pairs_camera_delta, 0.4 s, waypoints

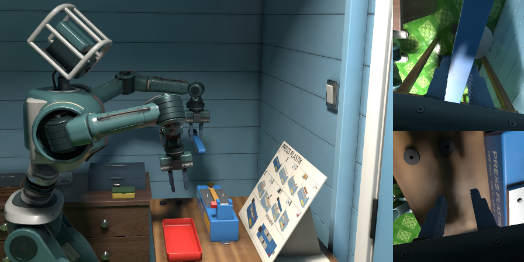R -60 199 1880, 12 97 22, 99 -14 10, 34. L -2 33 2245, -1 98 20, 99 -1 12, 25. Base. Camera 1477, 2 -98 -21

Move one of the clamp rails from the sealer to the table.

R: position x=+83 y=-17 z=-76 rotation rx=+1.6 ry=+2.5 rz=-11.0 | L: position x=+0 y=-1 z=+0 grip=-25 | base forward=+0 left=+0 turn_left=+0.0
